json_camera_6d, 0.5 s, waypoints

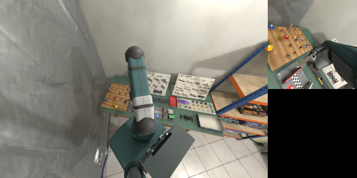R -26 97 956, -1 56 83, -17 -81 55, 9, tips 15 33 124, 25 61 126, 6 54 125. Base. Camera 1053, 0 -59 -81
{"arm": {"position": [-0.026, 0.097, 0.956], "rotation": [-0.985, 0.137, -0.105, -0.173, -0.815, 0.554], "gripper": 0.009, "thumb": [0.015, 0.033, 0.124], "index": [0.025, 0.061, 0.126], "middle": [0.006, 0.054, 0.125]}, "base": [0.000, 0.000, 0.000]}

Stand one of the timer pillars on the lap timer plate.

{"arm": {"position": [-0.021, 0.114, 0.978], "rotation": [-0.995, 0.026, -0.099, -0.077, -0.833, 0.548], "gripper": 0.000, "thumb": [0.019, 0.046, 0.120], "index": [0.022, 0.047, 0.121], "middle": [0.006, 0.054, 0.125]}, "base": [0.000, 0.000, 0.000]}
